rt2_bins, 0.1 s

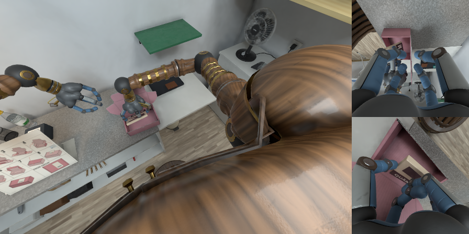R 571 -16 132, 0 0 -100, 10 99 0, 131, tips 0 -56 178, -16 0 145, 2 95 178, 26 0 112. L 674 172 271, -4 -43 -90, 77 56 -30, 36, tips 0 28 179, 28 0 179, 0 -28 179, -27 0 179. Base. Camera 94 -31 849, 40 -24 -88, -51 -86 0

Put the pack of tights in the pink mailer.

0 129 128 110 128 128 128 103 128 128 128 128 128 128 128 128 128 128 128 128 128 128 128 128 128 128 208 128 128 128 128 128 128 128 128 128 128 128 128 128 128 128
